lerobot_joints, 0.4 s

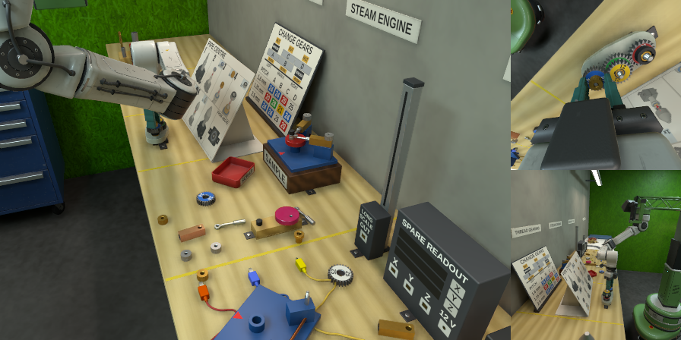R joints -24 59 -72 71 -126 95 116, 588 495 78, 0 0 -100, 48 88 0, 31. Torso joints 529. Base. Camera 477 -788 683, 29 79 -54, 94 -34 0
{"j1.pos": -24.1, "j2.pos": 58.6, "j3.pos": -71.5, "j4.pos": 70.5, "j5.pos": -125.5, "j6.pos": 94.7, "j7.pos": 116.3, "grip.pos": 33, "t1.pos": 528.8, "forward.pos": 0.0, "left.pos": 0.0, "turn_left.pos": 0.0}

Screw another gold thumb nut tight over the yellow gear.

{"j1.pos": -20.6, "j2.pos": 59.1, "j3.pos": -71.5, "j4.pos": 77.8, "j5.pos": -124.3, "j6.pos": 99.1, "j7.pos": 113.8, "grip.pos": 42, "t1.pos": 528.6, "forward.pos": 0.0, "left.pos": 0.0, "turn_left.pos": 0.0}
